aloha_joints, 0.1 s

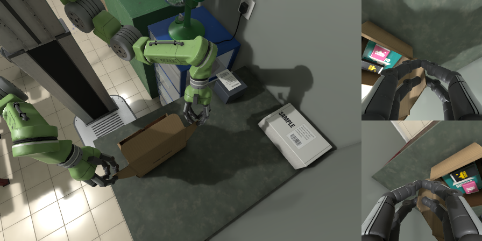R joints -18 9 51 56 42 -112 -88, 628 6 184, 35 21 -91, -78 61 -15, 0, tips 18 -5 146, 18 6 146, -18 6 147, -18 -10 147. L joints 25 19 39 58 65 -126 -116, 627 363 183, 35 -21 -91, 76 64 14, 0, tips 18 4 146, 18 -7 146, -18 -8 146, -18 9 147. Torso joints 750. Base. Camera 821 137 799, -33 26 -91, 57 82 2
[0.444, 0.325, 0.674, 1.016, 1.126, -2.194, -2.032, 0.00, 0.018, 0.004, 0.146, 0.018, -0.007, 0.146, -0.018, -0.008, 0.146, -0.018, 0.009, 0.147, -0.314, 0.158, 0.885, 0.972, 0.733, -1.954, -1.529, 0.00, 0.018, -0.005, 0.146, 0.018, 0.006, 0.146, -0.018, 0.006, 0.147, -0.018, -0.010, 0.147, 0.750, 0.000, 0.000, 0.000]

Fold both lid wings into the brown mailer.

[0.432, 0.268, 0.729, 1.041, 1.108, -2.205, -1.879, 0.00, 0.018, 0.002, 0.145, 0.018, -0.004, 0.145, -0.018, -0.004, 0.145, -0.018, 0.003, 0.145, -0.337, 0.143, 0.899, 0.989, 0.711, -1.981, -1.362, 0.00, 0.018, -0.003, 0.145, 0.018, 0.004, 0.145, -0.018, -0.001, 0.145, -0.018, -0.004, 0.145, 0.747, 0.000, 0.000, 0.000]
